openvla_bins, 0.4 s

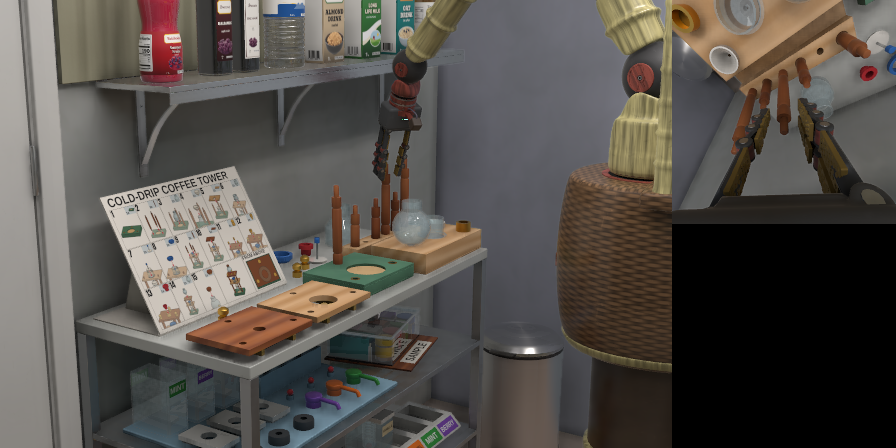R 133 -138 2479, -15 84 52, -90 11 -43, 40. Base. Camera 657, 0 -97 -24

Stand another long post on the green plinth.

127 133 131 128 128 128 77 128 128 128
